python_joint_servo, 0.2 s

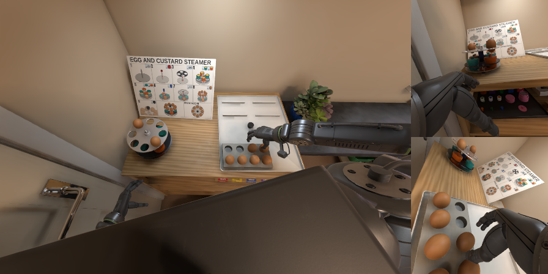R joints 53 95 -96 131 43 -21 25, 329 -308 86, 0 -1 -100, 83 56 0, 52, tips 12 7 105, 20 72 105, 5 72 105, -8 34 55, -18 33 50. L joints -53 25 6 121 92 -18 -38, 265 216 9, 27 -57 -78, -96 -9 -27, 81, tips 13 10 103, 18 -89 104, 3 -90 105, -11 -90 102, -24 -88 86. Torso joints 798. Base. Head -15 60. Camera 115 -18 631, 48 -13 -87, -26 -97 0
right.servo_j([0.922, 1.662, -1.671, 2.288, 0.758, -0.374, 0.432])
right.gripper.move(0.052)
right.move_thumb(0.012, 0.007, 0.105)
right.move_index(0.020, 0.072, 0.105)
right.move_middle(0.005, 0.072, 0.105)
right.move_ring(-0.008, 0.034, 0.055)
right.move_little(-0.018, 0.033, 0.050)
left.servo_j([-0.925, 0.442, 0.113, 2.105, 1.606, -0.310, -0.663])
left.gripper.move(0.081)
left.move_thumb(0.013, 0.010, 0.103)
left.move_index(0.018, -0.089, 0.104)
left.move_middle(0.003, -0.090, 0.105)
left.move_ring(-0.011, -0.090, 0.102)
left.move_little(-0.024, -0.088, 0.086)
torso.move(0.798)
base.move(0.000, 0.000, 0.000)
head.move(-0.260, 1.047)

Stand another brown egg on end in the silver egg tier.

right.servo_j([0.921, 1.662, -1.672, 2.284, 0.761, -0.367, 0.427])
right.move_index(0.020, 0.071, 0.105)
right.move_middle(0.005, 0.071, 0.106)
right.move_ring(-0.008, 0.034, 0.056)
right.move_little(-0.018, 0.033, 0.049)
